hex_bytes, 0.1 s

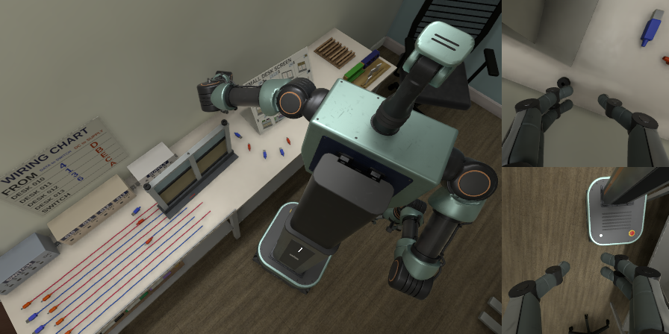R 582 1236 320, -6 100 -2, -83 -4 55, 45, tips 0 -31 145, 12 30 146, -12 30 146. L -114 1201 932, 3 99 10, -49 10 -87, 36, tips 0 27 146, 12 -26 147, -12 -26 147. Base. Camera 1271, 0 90 44, 100 0 0

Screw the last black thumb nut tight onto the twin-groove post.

800800800800800800A4D80080080080080080080080080080577C84A82D8097E9B6C800800800800800800800800800800800800
